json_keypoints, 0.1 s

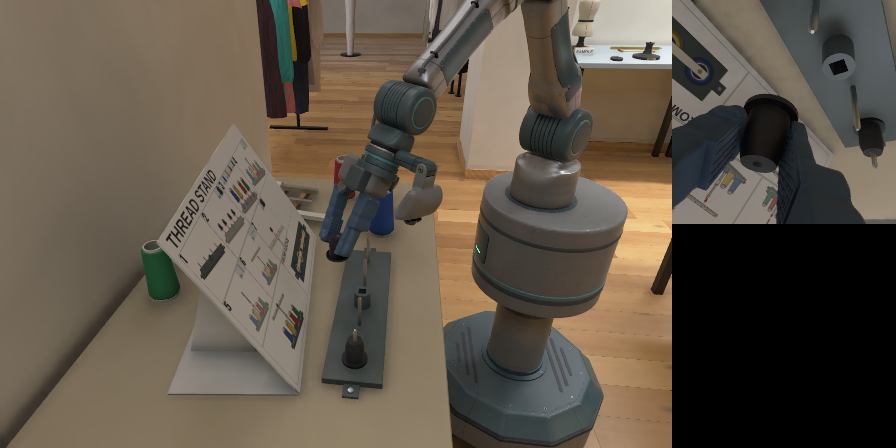R 480 487 124, 36 38 -85, -72 69 0, 27. Base. Camera 392 1134 558, 13 -85 -51, -99 -14 -2
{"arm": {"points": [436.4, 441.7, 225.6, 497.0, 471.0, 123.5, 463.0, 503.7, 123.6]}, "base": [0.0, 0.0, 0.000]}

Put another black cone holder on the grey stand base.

{"arm": {"points": [410.7, 482.3, 216.5, 458.2, 524.8, 114.4, 442.5, 537.6, 114.4]}, "base": [0.1, -0.1, 0.000]}
